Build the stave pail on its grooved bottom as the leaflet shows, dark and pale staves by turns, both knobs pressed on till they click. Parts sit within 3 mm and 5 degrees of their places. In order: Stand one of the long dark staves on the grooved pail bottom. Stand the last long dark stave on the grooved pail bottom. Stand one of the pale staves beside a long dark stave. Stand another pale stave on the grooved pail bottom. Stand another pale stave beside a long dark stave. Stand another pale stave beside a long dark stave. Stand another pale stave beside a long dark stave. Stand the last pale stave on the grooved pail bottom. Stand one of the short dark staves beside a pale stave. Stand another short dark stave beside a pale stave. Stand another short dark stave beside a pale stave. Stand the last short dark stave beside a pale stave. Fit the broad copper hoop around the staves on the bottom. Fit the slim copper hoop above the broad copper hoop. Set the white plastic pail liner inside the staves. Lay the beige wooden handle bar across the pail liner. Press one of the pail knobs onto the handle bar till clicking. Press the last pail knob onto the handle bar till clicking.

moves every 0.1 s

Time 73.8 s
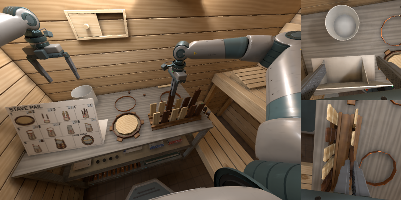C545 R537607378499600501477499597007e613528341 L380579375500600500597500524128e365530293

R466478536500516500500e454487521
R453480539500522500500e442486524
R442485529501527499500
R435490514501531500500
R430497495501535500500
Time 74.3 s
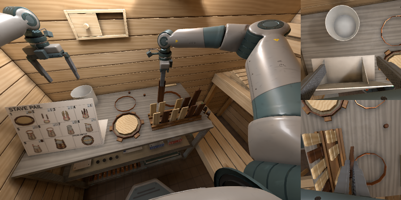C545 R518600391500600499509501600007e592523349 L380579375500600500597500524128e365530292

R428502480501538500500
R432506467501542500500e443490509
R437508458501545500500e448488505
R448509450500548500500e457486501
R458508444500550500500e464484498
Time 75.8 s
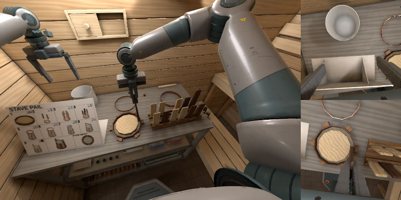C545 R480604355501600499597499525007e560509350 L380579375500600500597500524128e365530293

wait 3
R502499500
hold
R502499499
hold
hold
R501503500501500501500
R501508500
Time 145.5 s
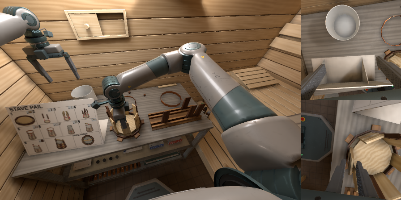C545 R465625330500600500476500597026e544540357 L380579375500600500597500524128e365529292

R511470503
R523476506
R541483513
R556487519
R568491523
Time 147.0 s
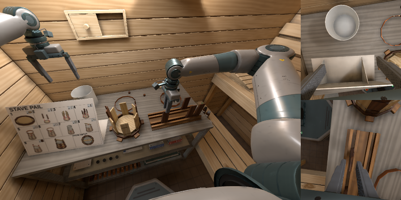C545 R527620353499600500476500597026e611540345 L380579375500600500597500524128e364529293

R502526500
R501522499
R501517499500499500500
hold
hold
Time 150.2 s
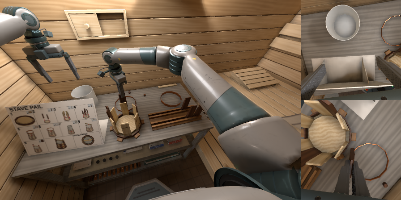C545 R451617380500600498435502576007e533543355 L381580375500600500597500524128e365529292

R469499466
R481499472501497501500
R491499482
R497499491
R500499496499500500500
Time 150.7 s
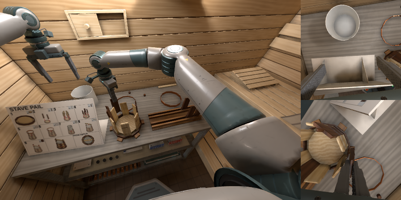C545 R442617370500600500431500572007e526542353 L381579375500600500597500524128e365529292

hold
hold
hold
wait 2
R503499499
hold
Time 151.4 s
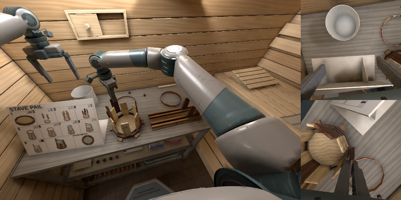C545 R442617370500600499431500572007e526542353 L381580375500600500597500524128e365529292

hold
hold
hold
R504502496
R507505493501499500500
R509510490
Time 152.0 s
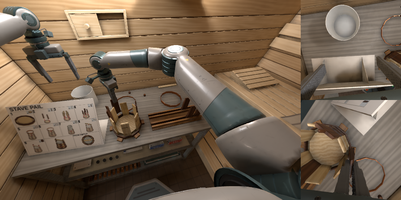C545 R443618369500600500431500572007e527543353 L381580375500600500597500524128e365529292

R510513490
R510514491
R508512493
R505511495
R504511496
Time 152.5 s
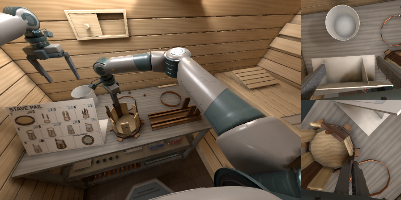C545 R446623366500600500430500572007e530545354 L381580375500600500597500524128e365529292

R503512498e498507500
R502512499e498507499
R501511499e497507500 Le503501503
R501510499e497506499
R501505499e498505500
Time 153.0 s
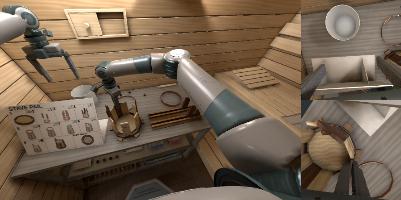C545 R446628365500600500430500572007e530547354 L381579375500600500597500524128e365529292

Re498505499
hold
hold
hold
hold
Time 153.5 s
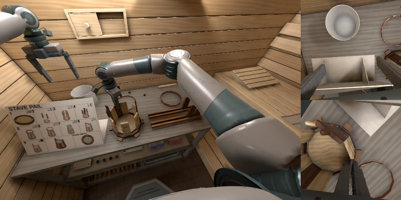C545 R446628365500600500430500572007e530547355 L381579375500600500597500524128e365529292

R502500499500500500519
hold
hold
hold
R501494499
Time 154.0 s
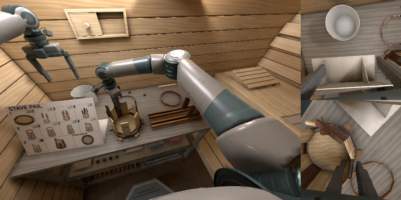C545 R446628365500600500430500572026e530547355 L381579375500600500597500524128e365529292

R501486499
R501477499
R502469499
R509468501500501500500
R523474503
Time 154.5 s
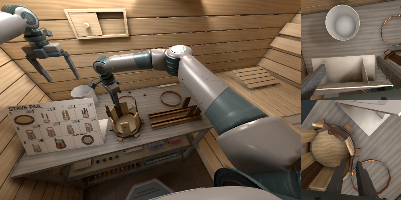C545 R447620366500600500430500572026e531542355 L381579375500600500597500524128e366529292

R541482506500503500500
R559486509500504501500
R572488511500505500500
R580490510500506500500
R582491508499507500500e574494501
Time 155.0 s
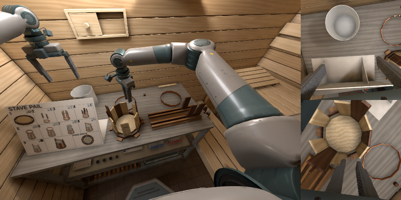C545 R470614369499600501434499576026e554538358 L381579375500600500597500524128e365529292

R583493505499510500500e577494496
R583495502499512499500e577494491
R584498499499515499500
R584499497499516499500
R584500495499517499500
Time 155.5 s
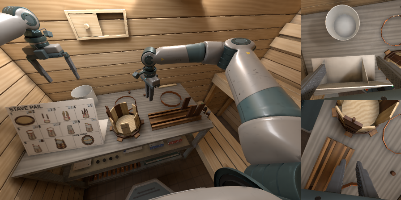C545 R503613371499600500449499586026e587536354 L380579375500600500597500524128e365529292

R584501493499516499500
R584502492500514499500e572505468
R584503492500512499500e571505463
R583504491500510499500
R582505490499509500500
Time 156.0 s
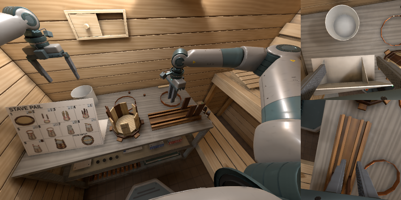C545 R538614369499600501467499594026e618539340 L380579375500600500597500524128e365529292

R582506489499507500500
R578507489499506499500
R572508490500505499500
R556511492e534509463
R538516494500502499500
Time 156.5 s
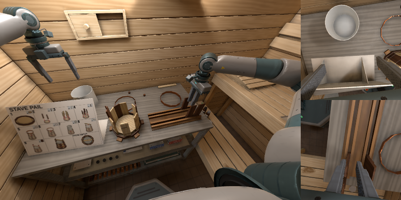C545 R569618365499600500475500597026e641545320 L380579375500600500597500524128e364529293

R520521496
R508525498
R502525498
R500521498
R500513498
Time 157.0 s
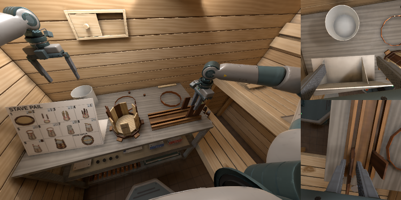C545 R574627365500600500476500597026e644548317 L380579375500600500597500524128e365529293

R500506499
hold
R499500499
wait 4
R499499499
R498499499
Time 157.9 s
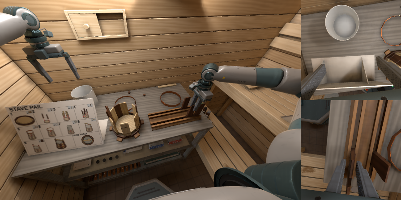C545 R574629365500600500476500597026e644548317 L380579375500600500597500524128e365529293

hold
hold
hold
R499499498500500500474
hold
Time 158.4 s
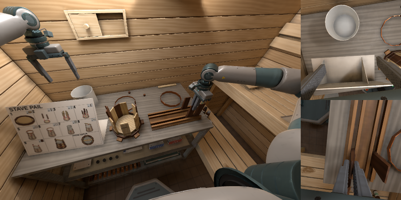C545 R573629365500600500476500597007e643548317 L380579375500600500597500524128e365529293

hold
hold
R500497499
R500490499
R500482499
R499474498
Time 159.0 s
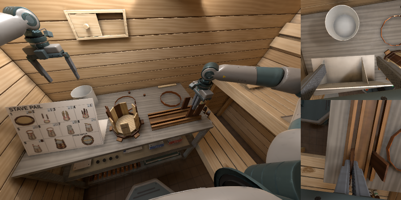C545 R573627365500600500476500597007e644548317 L380579375500600500597500524128e365529292

R496470499
R483474501500501500500
R467481504500502500500e476488527
R446488507500504500500e462486541
R432491510500505500500e449485550
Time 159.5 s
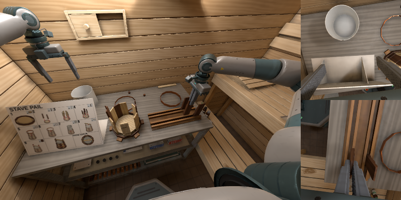C545 R564618366500600500478500597007e638544324 L380579375500600500597500524128e364529293

R422492511500507500500
R418493510500508500500
R417495509500510501500
R417497508501512501500e429493543
R417498508501515501500e427494538
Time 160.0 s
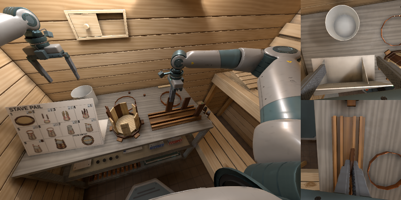C545 R532616371500600499490501600007e612539344 L380580375500600500597500524128e365529292

R417499508501516500500e423495534
R417499508501517501500e422498529
R417500508501516501500e420499524
R418500508501516501500
R419500507501515501500
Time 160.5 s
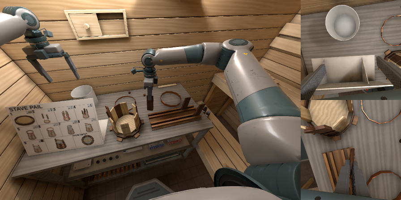C545 R497616374500600499514501599007e580537356 L380579375500600500597500524128e365529292

R422500504501513501500
R427500502501510500500
R443500500501507500500
R460499499
R479499499
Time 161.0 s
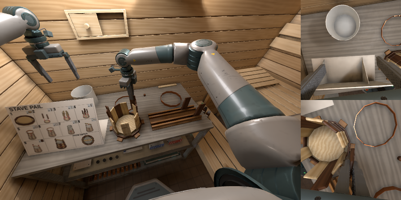C545 R470616375501600499527500596007e552538358 L380579375500600500597500524128e365529292

hold
R499499500500500501500
hold
hold
hold
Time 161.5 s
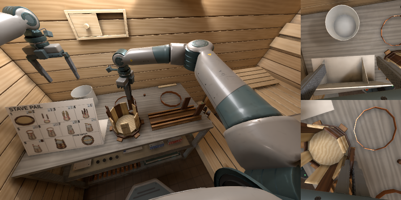C545 R467616376500600500528500596007e550539357 L380579375500600500597500524128e365529292

hold
hold
R503499499
R504499499
hold
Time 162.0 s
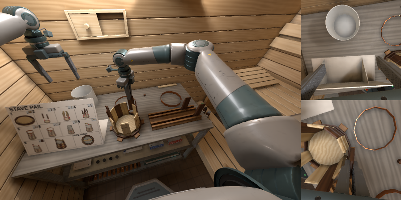C545 R467616376500600500528500596007e550539358 L380579375500600500597500524128e365529292

hold
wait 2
R500503495
R498507491
R497512488
R497514487
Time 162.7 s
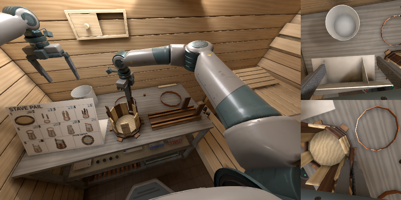C545 R467618374500600500528500596007e550540358 L380579375500600500597500524128e365529292

R498514489
R499512490500500501500
R500511493
R501511496
R501512498
